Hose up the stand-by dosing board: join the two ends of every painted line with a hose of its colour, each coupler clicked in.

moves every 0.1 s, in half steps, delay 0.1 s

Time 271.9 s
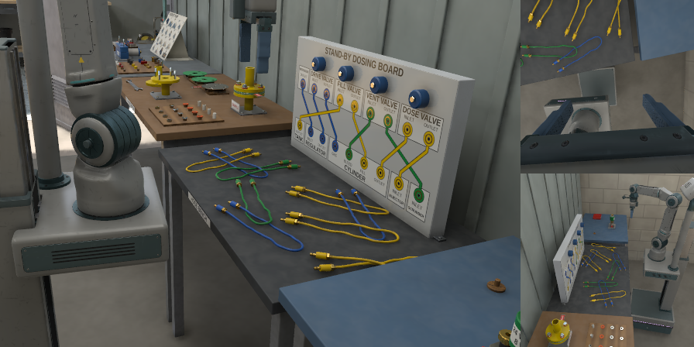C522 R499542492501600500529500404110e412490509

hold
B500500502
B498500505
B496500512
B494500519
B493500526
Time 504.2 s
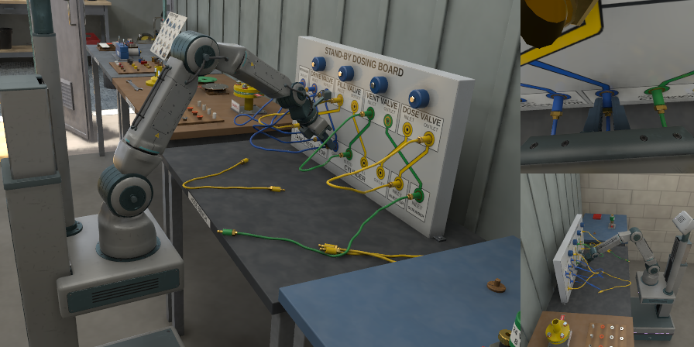C522 R562627630561574529543500410014e462549565

hold
hold
hold
hold
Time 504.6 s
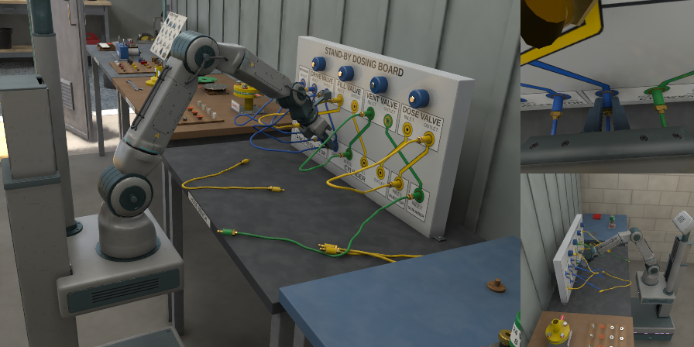C522 R562627630561574529543500410014e462549565

hold
hold
hold
hold
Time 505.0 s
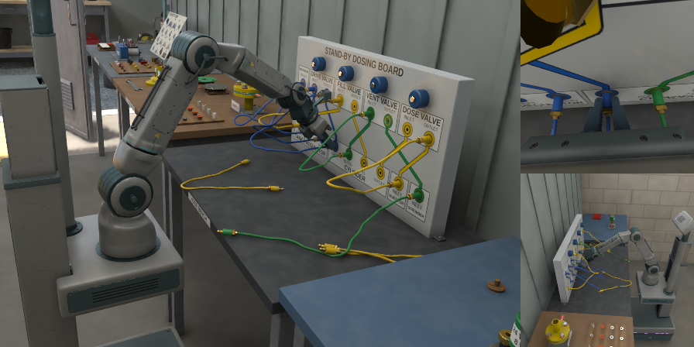C522 R562627630561574529543500410014e462549565

hold
hold
hold
hold
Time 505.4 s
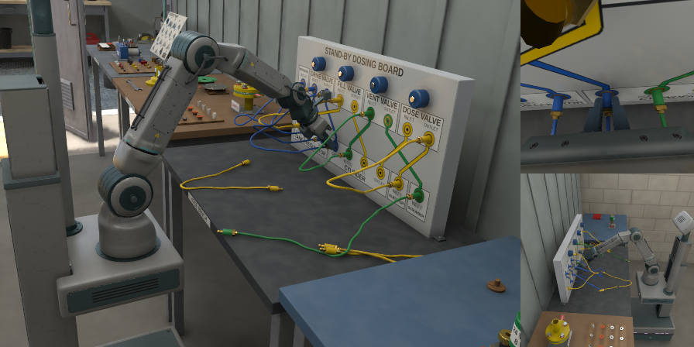C522 R562627630561574529543500410014e462549565

hold
hold
hold
hold
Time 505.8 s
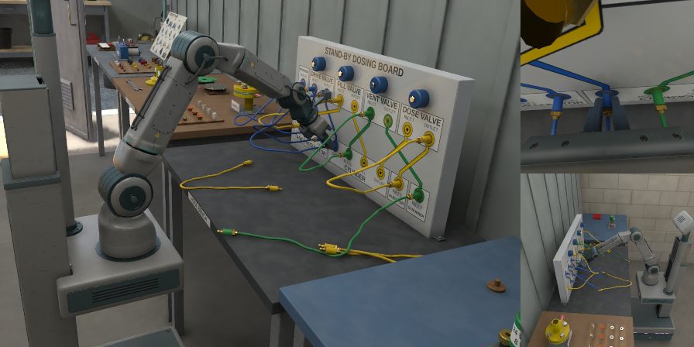C522 R562627630561574529543500410014e462549565

hold
hold
hold
hold
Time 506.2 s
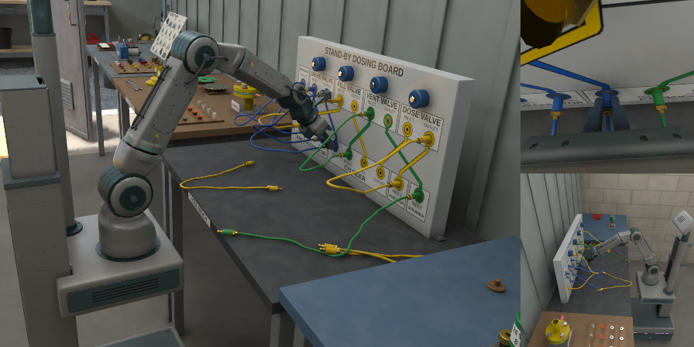C522 R562627630561574529543500410014e462549565

hold
hold
hold
hold
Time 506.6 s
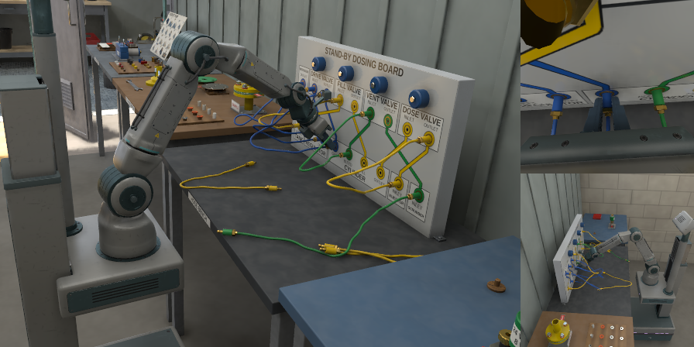C522 R562627630561574529543500410014e462549565

hold
hold
hold
hold
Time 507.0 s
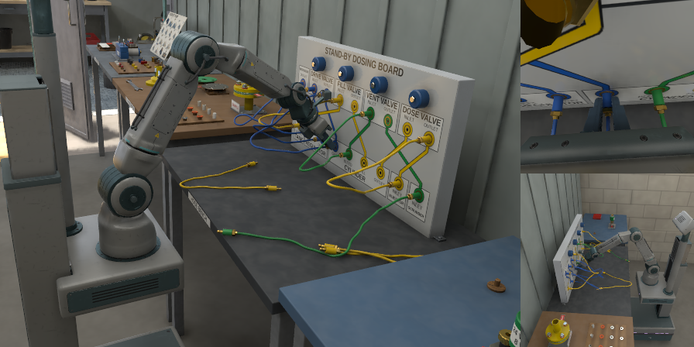C522 R562627630561574529543500410014e462549565

hold
hold
hold
hold
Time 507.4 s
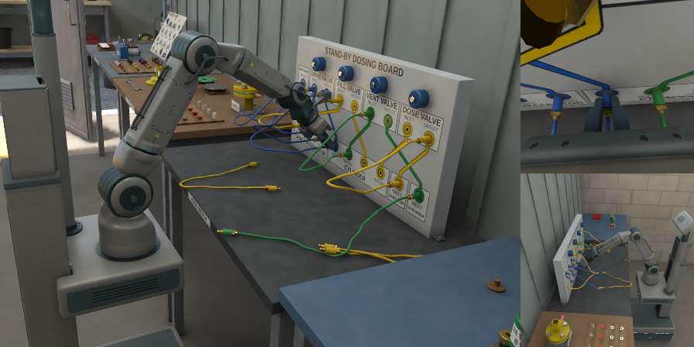C522 R562627630561574529543500410014e462549565

hold
hold
hold
hold
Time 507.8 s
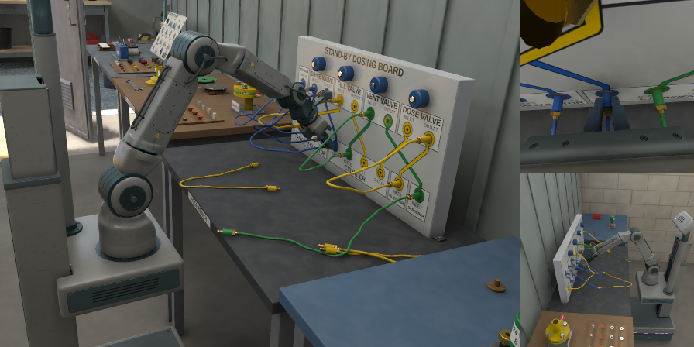C522 R562627630561574529543500410014e462549565

hold
hold
hold
hold
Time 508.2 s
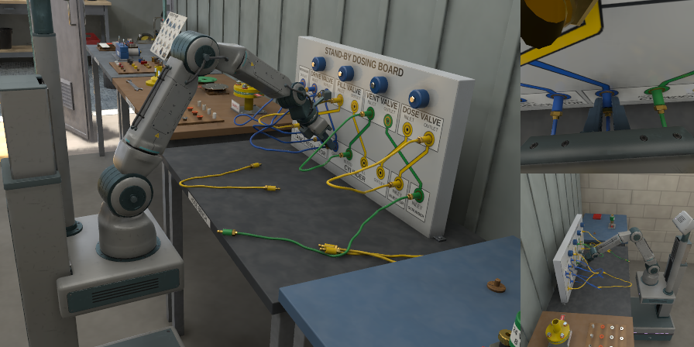C522 R562627630561574529543500410014e462549565

hold
hold
hold
hold
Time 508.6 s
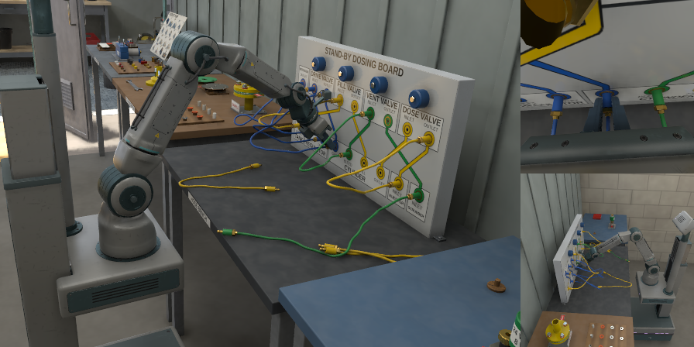C522 R562627630561574529543500410014e462549565

hold
hold
hold
hold
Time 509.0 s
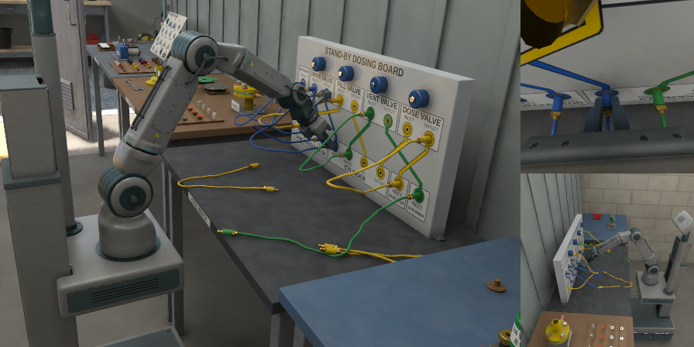C522 R562627630561574529543500410014e462549565

hold
hold
hold
hold
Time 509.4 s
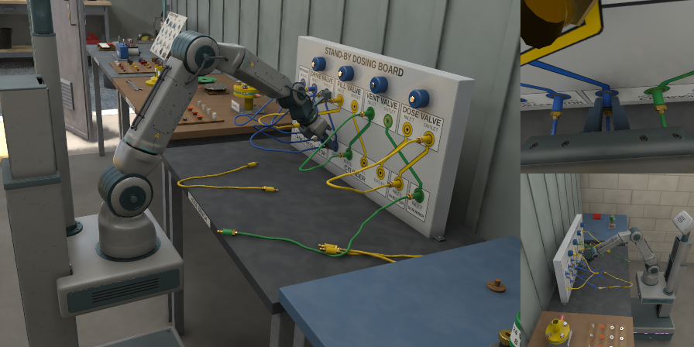C522 R562627630561574529543500410014e462549565

hold
hold
hold
hold
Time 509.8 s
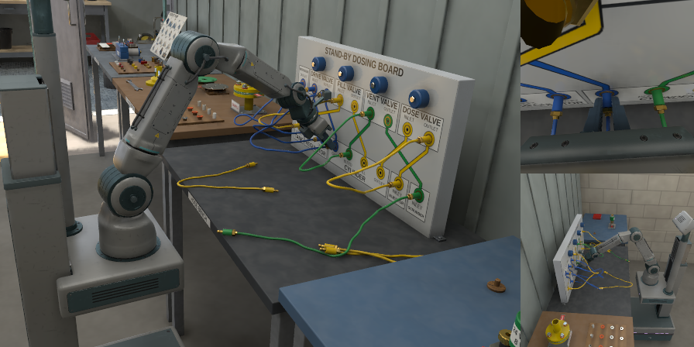C522 R562627630561574529543500410014e462549565

hold
hold
hold
hold
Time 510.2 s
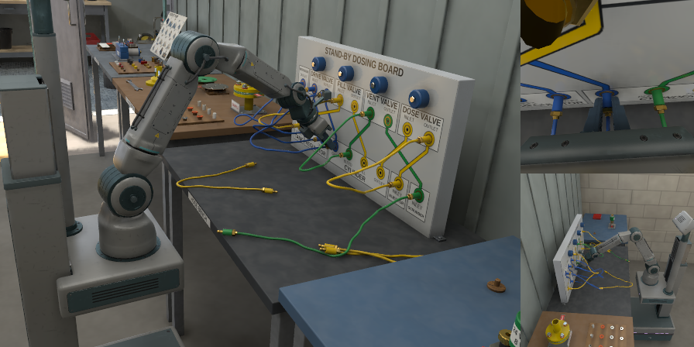C522 R562627630561574529543500410014e462549565

hold
hold
hold
hold
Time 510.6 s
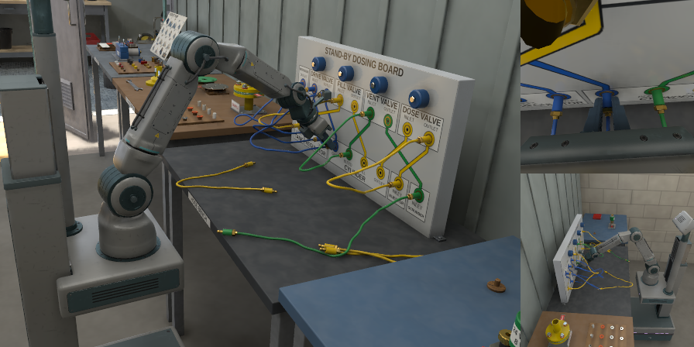C522 R562627630561574529543500410014e462549565

hold
hold
hold
hold
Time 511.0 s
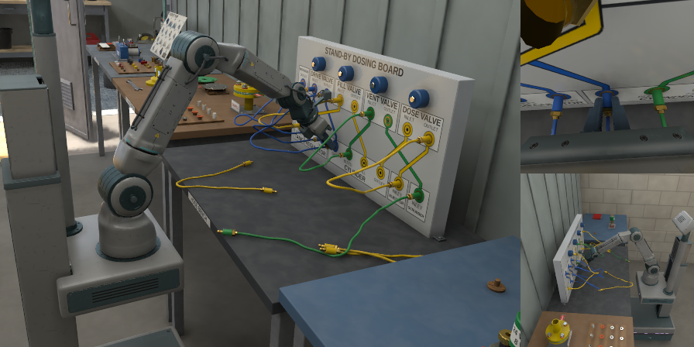C522 R562627630561574529543500410014e462549565

hold
hold
hold
hold
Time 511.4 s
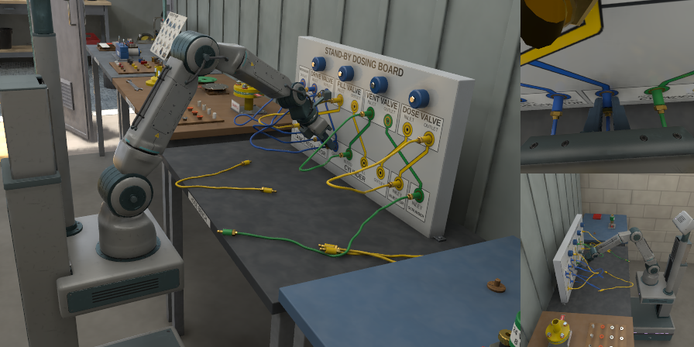C522 R562627630561574529543500410014e462549565

hold
hold
hold
hold
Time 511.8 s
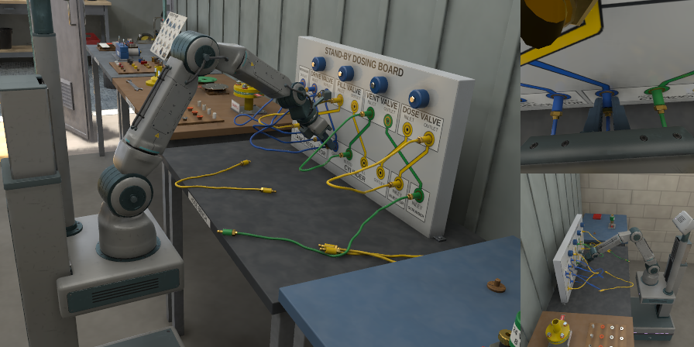C522 R562627630561574529543500410014e462549565

hold
hold
hold
hold
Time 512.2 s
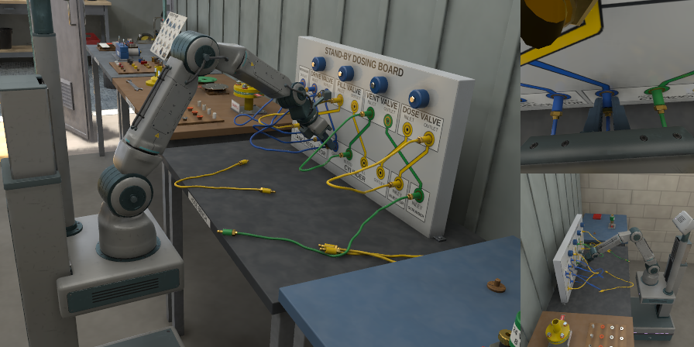C522 R562627630561574529543500410014e462549565

hold
hold
hold
hold
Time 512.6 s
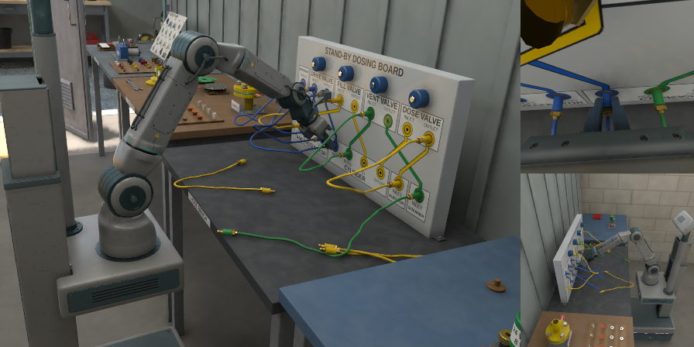C522 R562627630561574529543500410014e462549565

hold
hold
hold
hold
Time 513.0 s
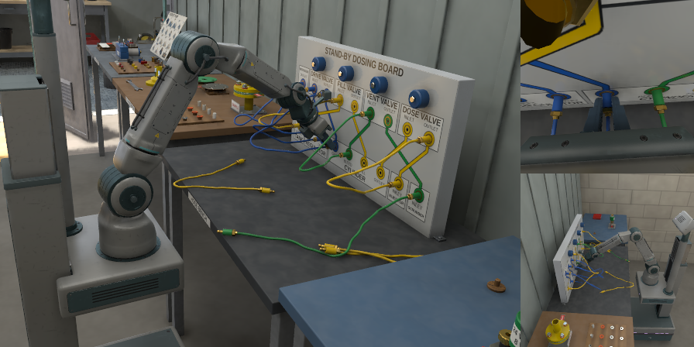C522 R562627630561574529543500410014e462549565

hold
hold
hold
hold
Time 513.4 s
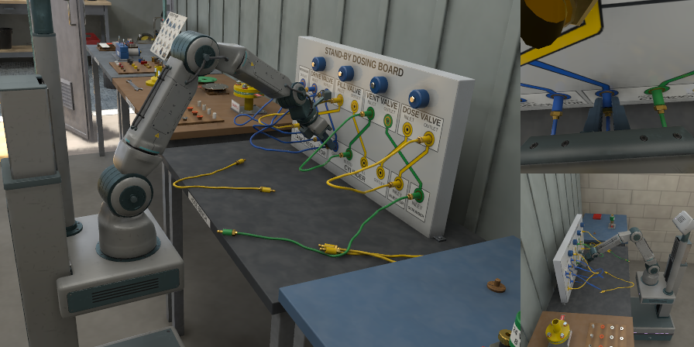C522 R562627630561574529543500410014e462549565

hold
hold
hold
hold
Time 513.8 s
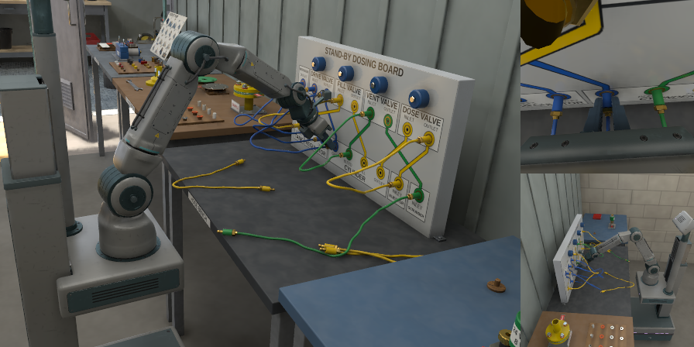C522 R562627630561574529543500410014e462549565

hold
hold
hold
hold
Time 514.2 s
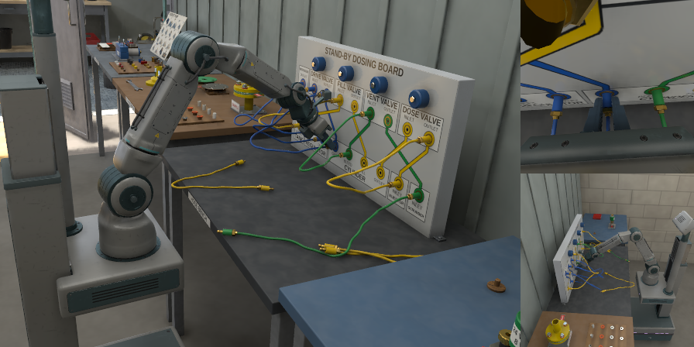C522 R562627630561574529543500410014e462549565

hold
hold
hold
hold
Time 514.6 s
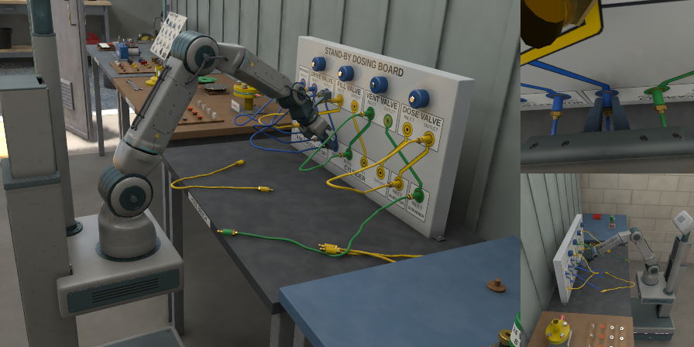C522 R562627630561574529543500410014e462549565

hold
hold
hold
hold
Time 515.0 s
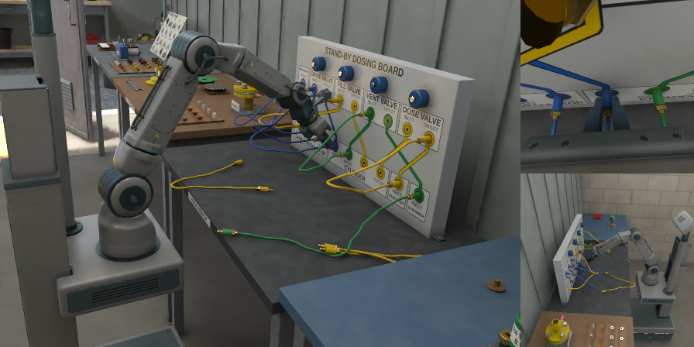C522 R562627630561574529543500410014e462549565

hold
hold
hold
hold
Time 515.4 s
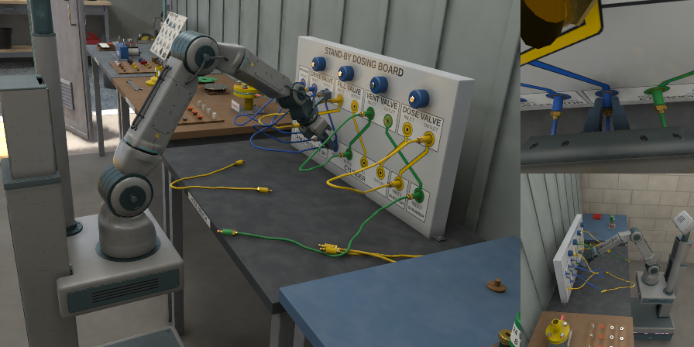C522 R562627630561574529543500410014e462549565

hold
hold
hold
hold
